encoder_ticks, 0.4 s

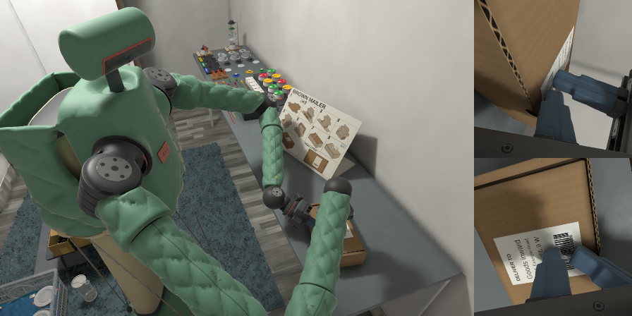R joints 62 38 -77 110 64 -90 -30, 708 -97 86, 8 1 -100, -99 -14 -8, 0. L joints 62 32 -102 119 -21 -59 2, 674 -97 84, 81 -50 -29, 25 -16 96, 0. Torso joints 733. Base. Camera 425 -737 989, -5 76 -65, 100 2 -5
2756,2484,1172,3300,2773,1020,1710,0,2756,2412,889,3401,1811,1374,2071,0,733,0,0,2048

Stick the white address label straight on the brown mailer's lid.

2767,2467,1173,3255,2777,1029,1684,0,2757,2411,887,3398,1820,1376,2069,0,731,0,0,2048
